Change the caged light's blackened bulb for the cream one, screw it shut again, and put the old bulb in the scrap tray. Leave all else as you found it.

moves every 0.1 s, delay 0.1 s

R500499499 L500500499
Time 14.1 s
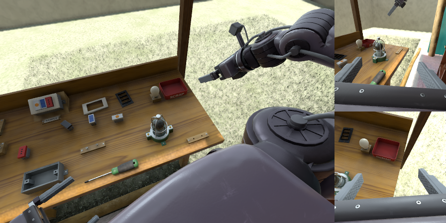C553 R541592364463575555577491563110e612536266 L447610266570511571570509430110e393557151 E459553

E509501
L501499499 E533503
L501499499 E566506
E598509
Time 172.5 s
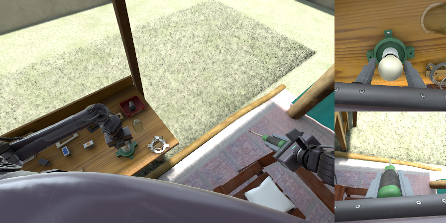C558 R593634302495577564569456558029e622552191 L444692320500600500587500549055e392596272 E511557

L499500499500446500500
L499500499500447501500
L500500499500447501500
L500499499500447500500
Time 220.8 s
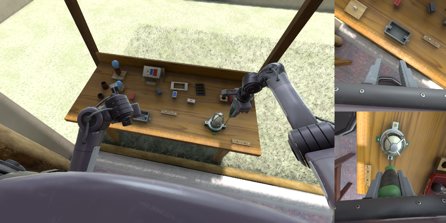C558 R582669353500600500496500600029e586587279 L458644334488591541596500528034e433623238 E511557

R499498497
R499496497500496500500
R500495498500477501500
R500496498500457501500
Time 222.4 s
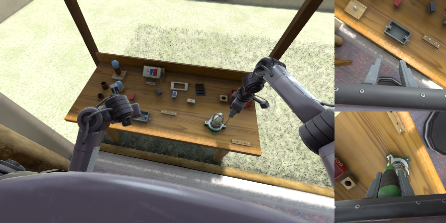C558 R582668352500600499454499411029e590578282 L457644334488591541596500528034e433623237 E511557

R500498498501446500500
R500499498501445500500
R499499499500445500500
R499499499500446500500
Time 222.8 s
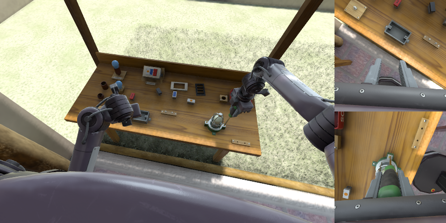C558 R583668352500600500526500403029e591576282 L457644334488591541596500528034e433623237 E511557

R499498499500446500500
R499498498500446500500
R499498498501446501500
R499499498500446501500
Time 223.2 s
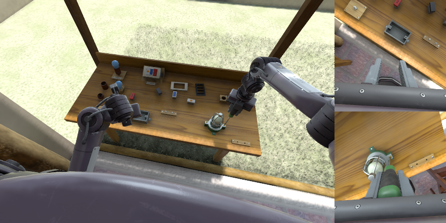C558 R582668352500600500593500463029e591572284 L457644334488591541596500528034e433623237 E511557

R500499498500446500500
R499500499501449500500e496491507
R499502498500469500500
R499503498500493500500
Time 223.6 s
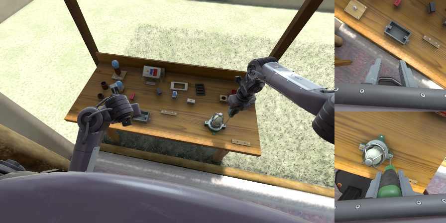C558 R582668352500600500596500530029e591568285 L457644334488591541596500528034e433623237 E511557

R499502498500521500500
R500502498500544500500
R500502498500554500500
R500502498500555500500
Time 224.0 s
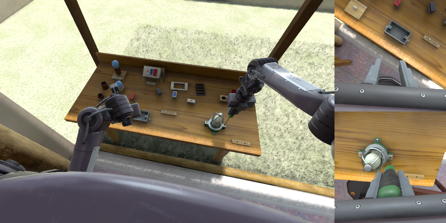C558 R582669353500600500599500487029e590570285 L457644334488591541596500528034e433623237 E511557

R500502497500555500500
R500502497500555500500
R500502497500556500500
R500502497500556500500
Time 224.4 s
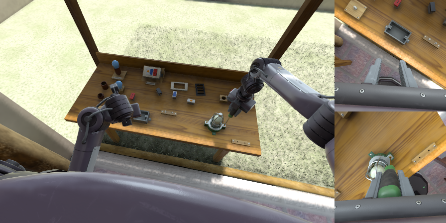C558 R583669353500600499558499418029e590574284 L457644334488591541596500528034e433623237 E511557

R500502497500555500500
R500502497500555500500
R500502497500555500500
R500502497500556500500
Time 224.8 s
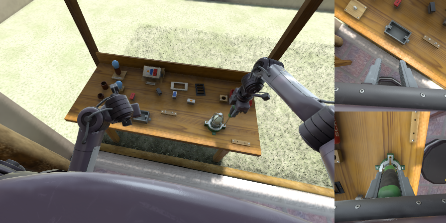C558 R583669353500600499479499402029e589577283 L457644334488591541596500528034e433623237 E511557

R500502497500556500500
R500502497500555500500
R499502497500555500500
R499502497500555500500
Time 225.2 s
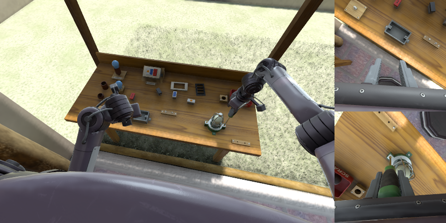C558 R583669353500600499413500450029e589580282 L457644334488591541596500528034e433623237 E511557

R499502497500556500500
R499502497500556500500
R500502497500555500500
R500502497500555500500
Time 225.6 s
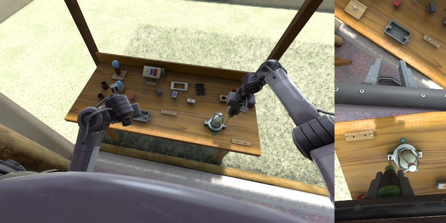C558 R582669353500600499405501531029e588583281 L457644334488591541596500528034e433623237 E511557

R500502497500555500500
R499502497500556500500e497504499
R499502497500555500500
R500502497500551500500
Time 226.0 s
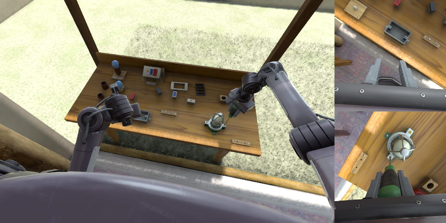C558 R582669353500600499458501591029e587586280 L458644334488591541596500528034e433623237 E511557

R500502497500533500500
hold
hold
hold
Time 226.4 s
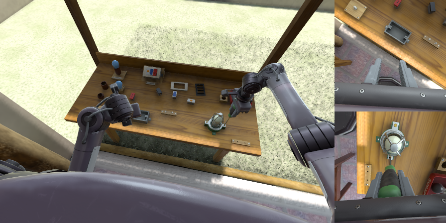C558 R582669353500600500496500600029e586587279 L458644334488591541596500528034e433623238 E511557

R500498497
R500496497500497500500
R500495497500478500500
R499497498500457500500
R499498498500447501500
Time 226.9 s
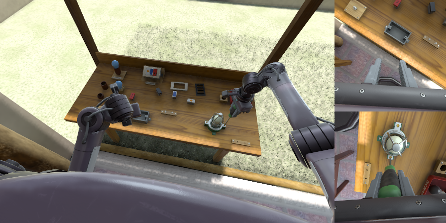C558 R582668352500600500472500596029e587586279 L457644334488591541596500528034e433623237 E511557

R500498498500446501500
R500498498500446500500
R500498499500446500500
R500499499500446500500
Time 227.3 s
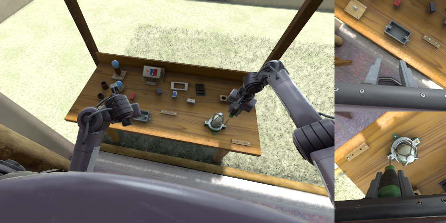C558 R582668352500600500416500554029e588584279 L457644334488591541596500528034e433623237 E511557

R500499499500446500500
R499498498500446500500
R499498498501445500500
R500499498501445500500
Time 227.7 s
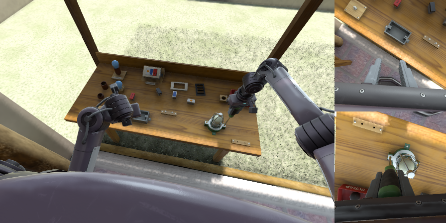C558 R582668352500600499407500464029e590581281 L457644334488591541596500528034e433623237 E511557

R500499498500446500500
R500498499500446500500
R499498499500446500500
R499499499500446500500
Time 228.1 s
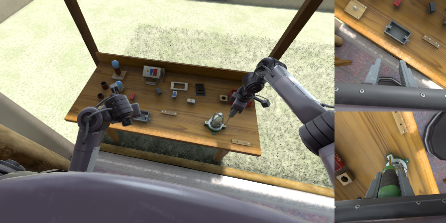C558 R582668352500600500454500411029e590579282 L457644334488591541596500528034e433623237 E511557

R499498499500446500500
R499499498500445500500
R500499499501445500500e500488505
R500499499501446501500
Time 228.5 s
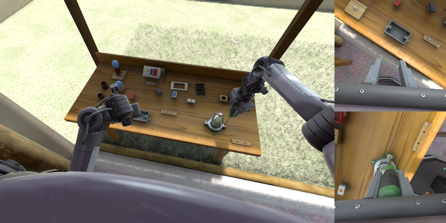C558 R582668352500600499535499406029e590576283 L457644334488591541596500528034e433623237 E511557

R500498498500446500500
R499498498500446500500
R499498498500446500500
R499499499500446500500
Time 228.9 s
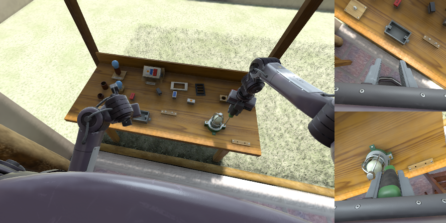C558 R582668352500600500596500473029e591570284 L457644334488591541596500528034e433623237 E511557

R499500498500449500500
R499502498500469500500
R499504498500493500500
R500502498500521500500
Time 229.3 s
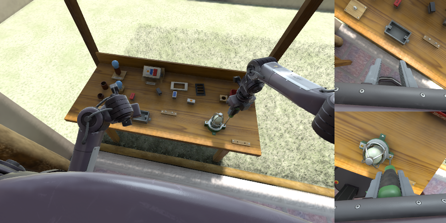C558 R582668352500600500596500530029e591568285 L457644334488591541596500528034e433623237 E511557

R500502498500544500500
R500501498500554500500
R500502498500555500500
R500502497500555500500
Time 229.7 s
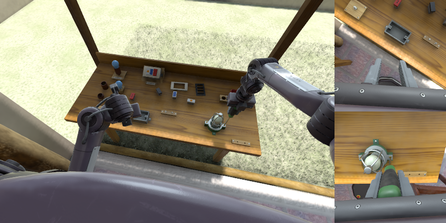C558 R582669353500600499597500477029e590571285 L457644334488591541596500528034e433623237 E511557

R500501497500555500500
R500502497500555500500
R500502497500555500500
R500502497500555500500
